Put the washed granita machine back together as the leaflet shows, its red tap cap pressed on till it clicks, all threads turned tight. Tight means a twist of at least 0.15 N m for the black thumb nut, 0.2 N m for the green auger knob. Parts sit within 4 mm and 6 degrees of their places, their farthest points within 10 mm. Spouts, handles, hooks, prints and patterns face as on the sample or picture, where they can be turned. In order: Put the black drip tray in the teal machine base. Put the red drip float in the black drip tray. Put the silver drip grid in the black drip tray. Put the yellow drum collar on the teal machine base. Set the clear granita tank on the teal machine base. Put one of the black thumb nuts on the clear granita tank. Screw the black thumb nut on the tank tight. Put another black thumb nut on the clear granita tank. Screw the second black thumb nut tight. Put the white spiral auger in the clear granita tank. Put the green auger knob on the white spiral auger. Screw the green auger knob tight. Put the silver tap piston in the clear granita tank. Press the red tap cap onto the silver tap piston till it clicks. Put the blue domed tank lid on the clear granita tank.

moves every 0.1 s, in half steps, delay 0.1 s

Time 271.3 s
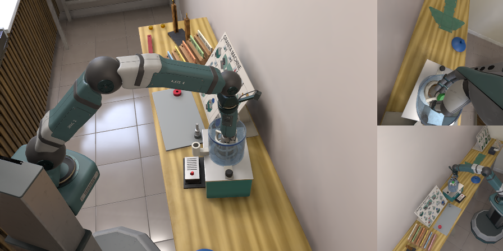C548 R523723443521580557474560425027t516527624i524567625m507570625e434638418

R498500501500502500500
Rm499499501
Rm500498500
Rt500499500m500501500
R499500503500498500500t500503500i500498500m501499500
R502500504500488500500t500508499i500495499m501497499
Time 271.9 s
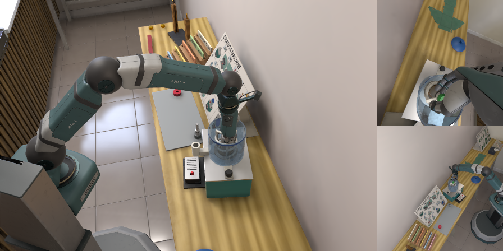C548 R523723443521580557473560425028t515526624i523567625m506570625e434638417

R509498501500460500500t501513497i499493498m500494498
R514496498500430500500t501511497m500494498
R522496500500406500500t501508498i500496499m500494499
R523498503500392500500i500498500
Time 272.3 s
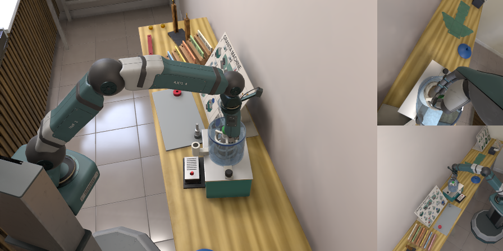C548 R524723443505580560494560420012t516537622i523561624m506566624e436640417

R523500508500386500500t499489503i501506502m500501502
R521502513500384500500i501506502
R516500517499384498500m500503502
R515504520501384497500m500505502
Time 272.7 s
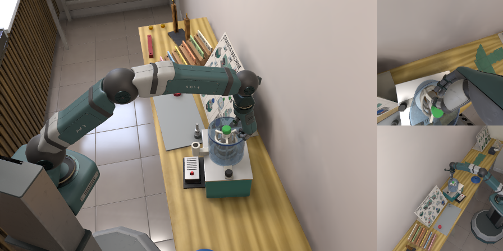C548 R527722444460580545552560440016t516532623i524564625m506562624e444649418

R511504521499384498500m501507502
R506506524498384496500m501509502
R498506527499384494500m501511503
R492506527498384494500m501512503
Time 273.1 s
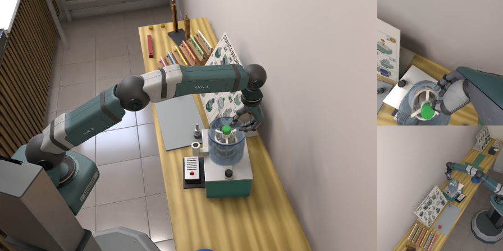C548 R528722446441581502581559498020t515528624i524565626m506560623e449659422

R488506527497384497500m501511503
R484508524494384502500m501510503
R482508519494384507500
R478510514495384509500m501509503
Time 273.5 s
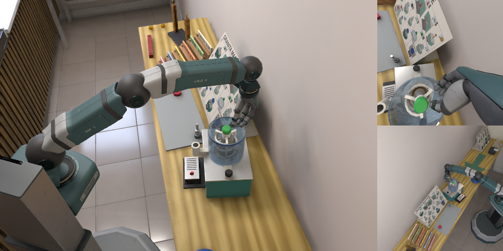C548 R527722449461582458559557558023t515528624i524565626m506564625e448659426

R473512509496384506500m502510503
R468512503497382503500
R465514495497382503500
R471512493497384503500t500505500i500494500m501501502
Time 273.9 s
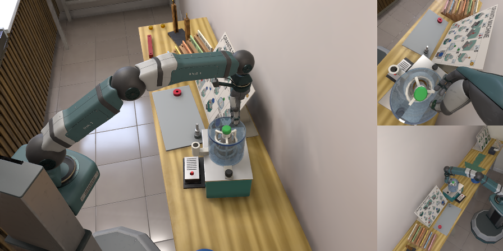C548 R525721450505580441498560580022t515528624i524565626m506564625e444653429

R480510493497392503500m499495500
R483508490499404503500i500494500m499492499
R490504491499442503500t500504500i500494500m499492499
R495502493499488503500t500504500i500494499m500493499
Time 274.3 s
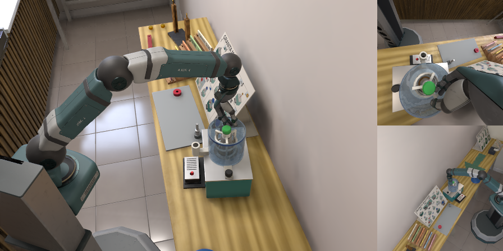C548 R522723450545580459443561555015t516532624i524561626m507563626e437644428

R505502496501536502500i500493499m500494499
R511502500500572500500t499504500i500492499m500494499
R516502502500596500500t499504500i500497499m500495500
R521502504500610500500t500504500i500498499m500496500
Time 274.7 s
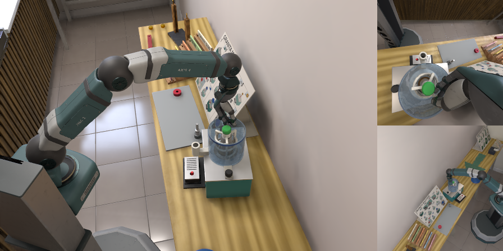C548 R522724450537580452451560563006t516536624i524558626m506555625e438646428

R525500502500618500500t500504500m500497500
R522500501500618500500t500504500i500501500
R523500497501616497500t500502500i500499500m500499500
R520500491504614494500t500504498i499496499m500497499
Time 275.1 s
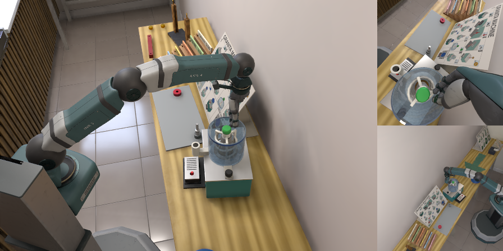C548 R525724450485580442520560577000t515540624i524556625m506551625e447660428

R520500485504614494500t501509496i499494498m500496498
R516500482503616497500
R513500479503616501500t500502499i500499500m500499499
R508500479502616504500t500502500
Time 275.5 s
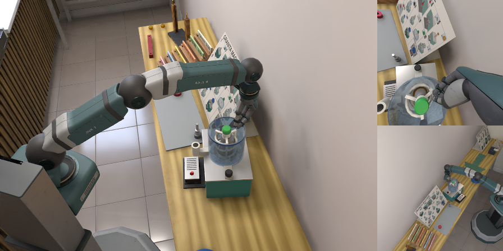C548 R527724448453582467568558546000t516542623i523552624m507549624e449661425

R505502476502616504500m499499500
R501502476500616504500
R492502477501616502500
R490502481500616500500
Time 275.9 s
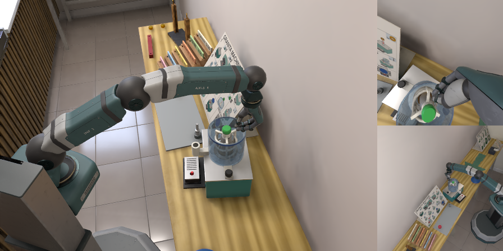C548 R528724445442580514578560482000t516541624i524552625m506549625e448657421

R484500483500614500500
R481498486500614500500
R478498490500616500500
R478500494500614500500
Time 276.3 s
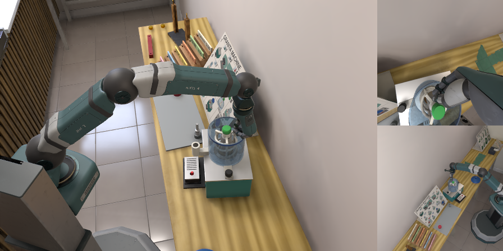C548 R526724443471580552540560431000t516542624i524552625m506549625e441646417

R478500499500608500500
R479500502501596502500m500498499
R484500504501560502500
hold
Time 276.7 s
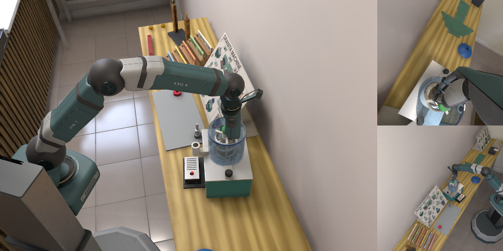C548 R524724442519580558476561424000t516542624i524553625m506552626e434638417

hold
R494502507499500503500
hold
hold
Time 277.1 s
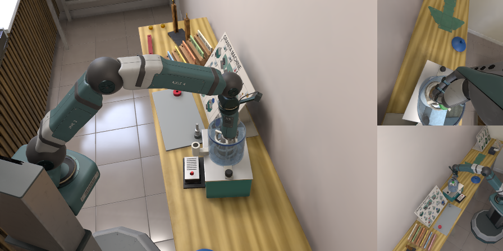C548 R524724442522580557472561425000t516542624i524553625m507552626e434638417

R494500507500498500500m500497499
R494496507t499500500i500501500m500499499
R494486507500496500500t499488501i501511501m500512500
R496476506500492500500t499479501i501516501m500517500
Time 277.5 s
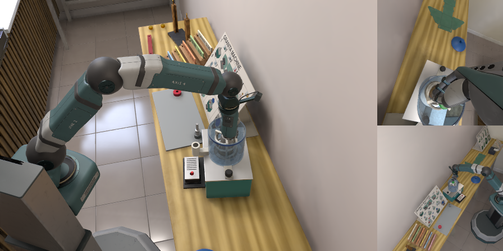C548 R524723442522580557472561425000t516542624i524553625m507554627e434638417

R495458504500478496500t500480500i500519500m500519499
R496440500501462491500m499515498
R499434498499440483500m498509497
R507444501497424477500m498502499
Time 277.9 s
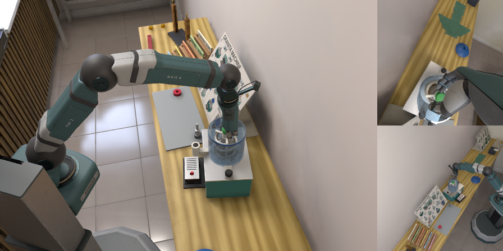C548 R523714443514579560490562422037t515522624i524572625m507575626e431635417

R510456504493412475500m499498500
R509464505488408472500t500499500m500496501
R505474507486406471500
R504484509480406469500
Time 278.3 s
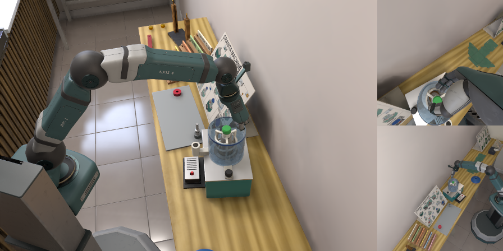C548 R524705444491581557549554431039t515521624i524574625m506574625e426631415

R505492511476406469500
R501498513473408468500
R499506513469410468500
R497512514466412467500
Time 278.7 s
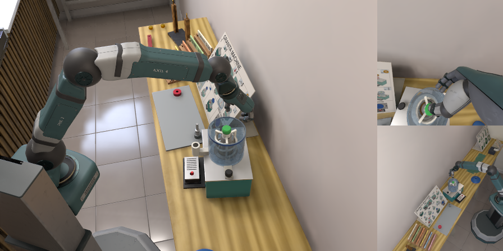C548 R524705445480593531592529473038t515520624i524574625m506573625e423628415

R497522514464414467500
R497530512462418466500
R494540511460424467500
R492550512461432469500
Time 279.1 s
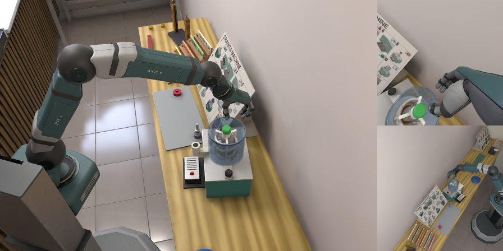C548 R524710446495600496596505527038t515520624i524574625m506573625e420626416

R493558509467444475500
R496560506474458481500
R497550503484476487500
R499536503493490494500t500504500i500496500m500495500
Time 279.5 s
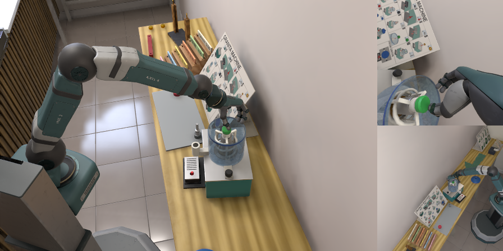C548 R524721447519595477579499561038t514520624i524574625m506573625e420627417

R498532501
R503524503i500496500m500495500
Rt506504501i500495500m500495500
Rt507505501m500495500
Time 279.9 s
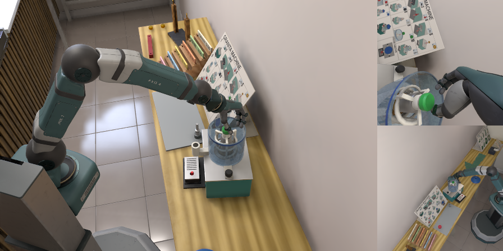C548 R525724446519595476579500562033t508521624i524570625m506568625e421628417

Rt507505501i500496500m500495500
Rt508507500i500495500m500494500
Rt508508500m500494500
Rt508509500i500495500m500494500
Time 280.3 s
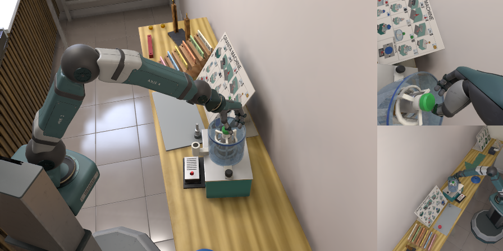C548 R524724446519595476578500562026t507522624i524564625m506562626e421628418

Ri500495500m500494500
Rt509509500i500495500m500494500
Rt508509500i500495500m500494500
Rt509510500i500495500m500495500
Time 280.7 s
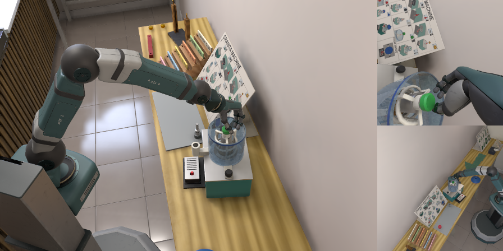C548 R524724446519595476578500562017t507525624i524558625m506554626e421628418

Rt509510500i500495500
Rt509511500i500495500
R500504504503502501500t509512500i500495500
R502504504509512505500t509513499
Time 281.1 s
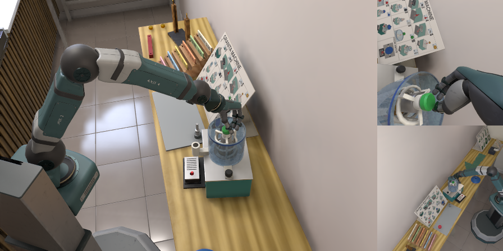C548 R524724446519595476578500562010t506527625i524553626m506551626e421628418

R503504503515524511500t509514499
R505504502521530513500t509515499
R503504501521532513500t508508499m500500499
R499502498523532512500t507510497i498496498m499495497
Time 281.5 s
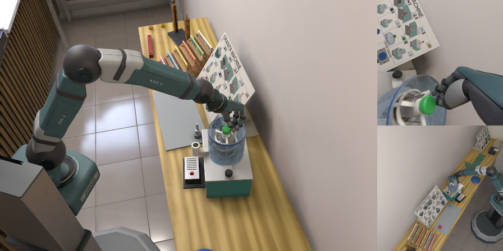C548 R525725447509598485588500547000t510541624i524550626m507553627e422628417

R498502496521530508500t507517493i497492496m499489494
R498502496513520505500t509531483i495485492m498481489
R500500496506510504500
Rt507521489i498492496m498485492
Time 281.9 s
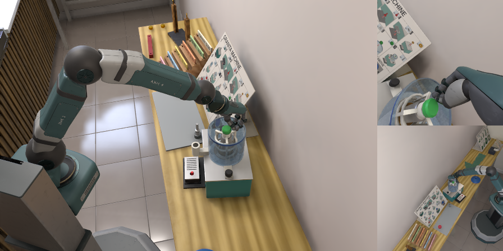C548 R524725447503600493594499535000t512546622i523545623m507553626e423629417

Rt505512494i499498499m498489494
Rt504503498i500502501m499493497
Rt503495501i501505502m500497499
Rt503495501m501499500
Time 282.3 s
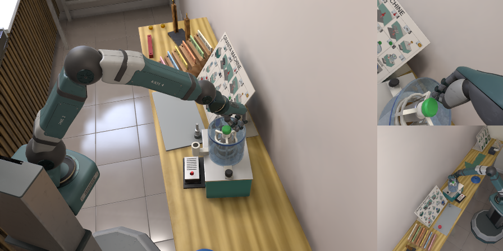C548 R524725446502600494594500534000t513546621i523546624m504552626e423629417

R499500503
Rt503497501i501502501
R498500501t502492502i502507502m501504500
R498498501t502482502i503517502m500516501
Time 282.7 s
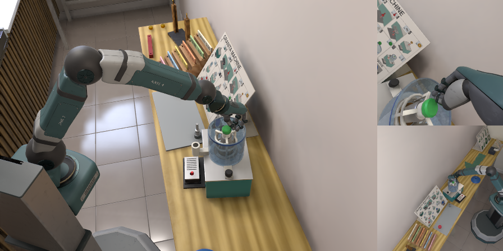C548 R524725446502600494594500534000t513544621i525549625m505553627e423629417

Rt502475502i500521501m501519500
R496500500497496499500t501474502i500520500m500518499
R494502501487482495500t502473503i498512499
R487502501478466490500t502471504m500504499
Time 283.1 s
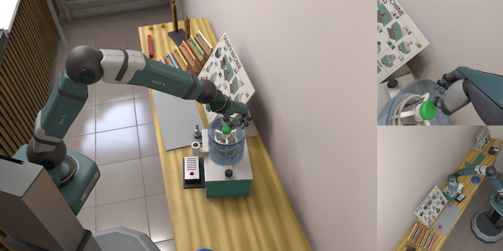C548 R525724447504600493593499536018t515538620i526571626m506571626e423629417

R486504502472458486500t501468504
R484504503471458484500t501485506i499494500m501496500
R483506501481472491500t502492504i500495500
R487510499i499494500m500495500
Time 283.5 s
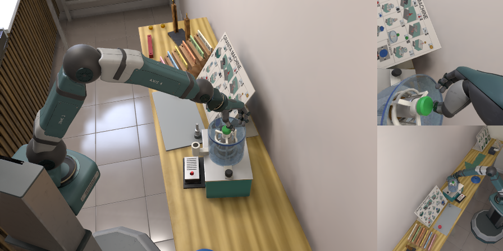C548 R525724447519595477579499561024t510531622i524569626m506571625e421628418

Rt505499502i500494500m500495500
Rt505499502i500494500m500495500
Rt505499502i500494500m500495500
Rt505500502i500494500m500495500
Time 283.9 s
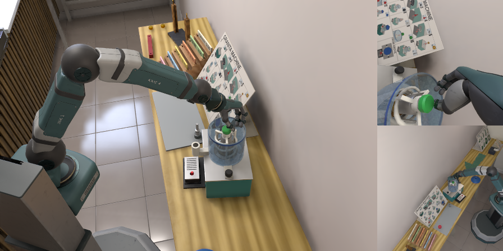C548 R525724446519595476579499562016t510534623i524563626m506566625e421628418

Rt505501502i500494500m500495500
R496508502t505502501i500494500m500495500
Rt505503501i500494500m500494500
R496506502501502502500t505504501i500494500m500494500
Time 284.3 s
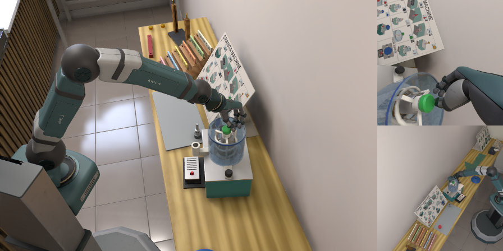C548 R524724446519595476579500562006t510537624i524557626m506560626e421628418

R498506501507512506500t505504501i500495500m500494500
R500504500515522511500t505504500m500494499
R501502497520530511500t504503500i499496499m500497499
R501502497520530511500t504514495i497491496m499492496
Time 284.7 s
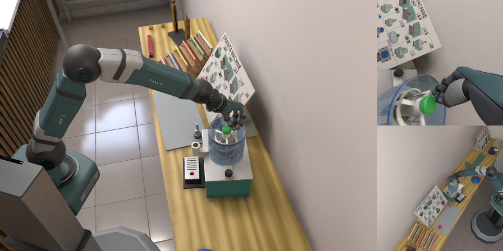C548 R524725447511598483586499551000t513543624i524551626m507554626e422628417

R500500496520530511500t506527487i496486493m499486492
R500500496519528509500t507535480i495483491m498482489
R501500497513518505500t506528486i496488494m498485492
Rt504519491i497494497m496490495
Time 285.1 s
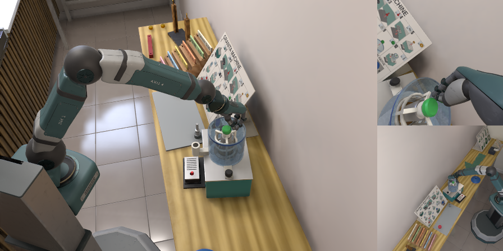C548 R524725446503600493594500535000t514547623i524546624m509553625e423629417

Rt503509495i499497499m499493497
R500500500500500500500t502498499i500501500m502499499
Rt501494501i501502501m501501500
Rt500495501m500501500
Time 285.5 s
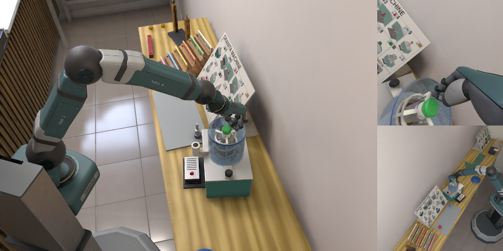C548 R524725447502600494594500534000t515549621i524548624m505552625e423629417

Ri501502501
Rt500496501
Rm499501501
R500498500t500490501i502507502m500506501
Rt499479503i502517503m500516502
R500498500t500473501i501523501m500519501
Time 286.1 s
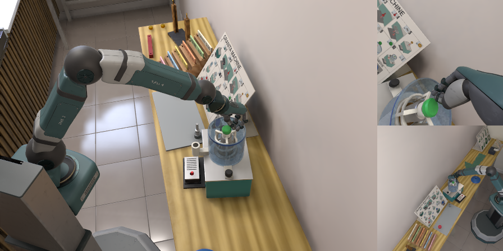C548 R524725447502600494594500534000t514544621i526552626m505556626e423629417

R497500499497498499500t500473502i500519500m500517500
R494502501487482495500t501472503i500514500m501509499
R487502501476466490500t501471504i498505499
R486502502470458487500t501468505i499503499
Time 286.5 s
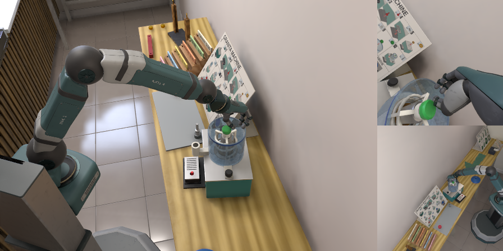C548 R526724447506599489591499541020t516538619i526572627m505572626e423629417

R484504503471458484500t499484506i499489499m501496500
R485506500480472489500t498489505i499493500m500495500
R485508495t498492504i499493500m500494500
R490510498t501496503i499492499m500494499
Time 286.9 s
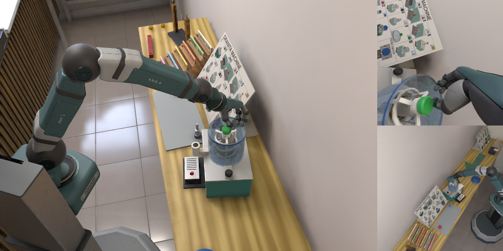C548 R525724447520595476579499561017t513536622i525565626m506570626e421628418

Rt502496503m500494500
Rt503497503i500493500m500494500
Rt503499502i500495500m500495500
Rt503500502i500495500m500494500
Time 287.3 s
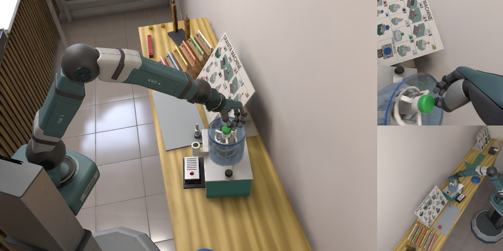C548 R525724446519595476579499561007t512538623i524557626m506562626e421628418

Rt504501501i500494500m500494500
Rt504502501i500495500m500495500
R496506502501502502500t503503501m500494500
R498504501507512506500m500494500
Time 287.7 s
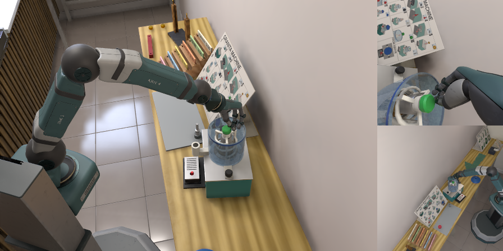C548 R524724446519595476579499561000t512541624i524552626m506557626e421628418

R501502497515522511500m500494500
R501502497518528512500t504508497i498495498m500495497
R501502497520530511500t504510497m500495497
R501502497520530511500t503503499i499498499m500498498
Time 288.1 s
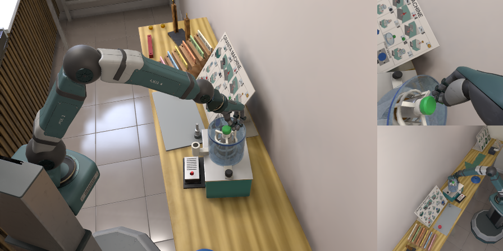C548 R524725447509598484587500549000t513544624i524550625m507553626e422628417

R501500497519528509500t502502499
R501500497513518505500
hold
hold
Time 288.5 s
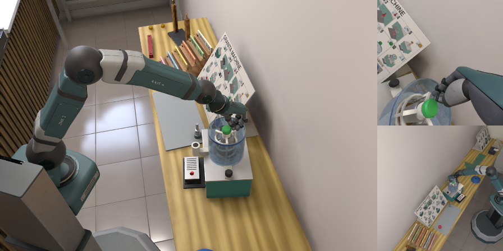C548 R524725447502600494594500534000t513544623i524550625m507554626e423629417

R499500498500500500500
hold
hold
Rm499498499
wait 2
Rt502495501i501504501m500503500
R498498501t502484501i502514501m501512500
Rt501476501i502520500m500514499
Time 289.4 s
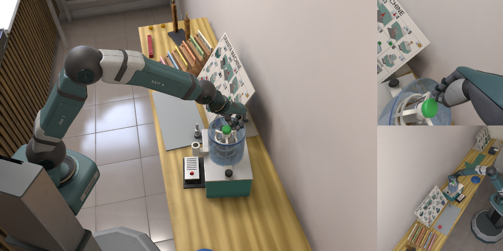C548 R524725446502600494594500534000t514544623i524552626m506556626e423629417

R497500499497496499500t501475501i500519499m500516499
R494502501489482494500t501472502i499512499m500510500
R490504502478466490500t500471503
R486506504470458487500t500468503i499502500
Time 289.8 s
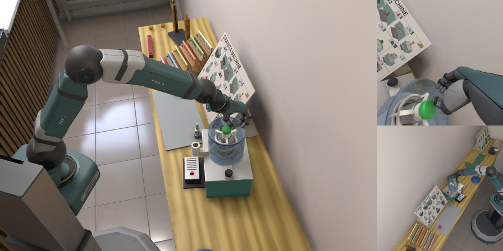C548 R526724447508599487590498544021t516537620i524572625m506573625e422628417

R485506500470458485500t499486505i499496500m500495500
R484508498480472489500t498491505
Rt498491504i500496500m500494500
R491510495t498493504i500496501m500495500
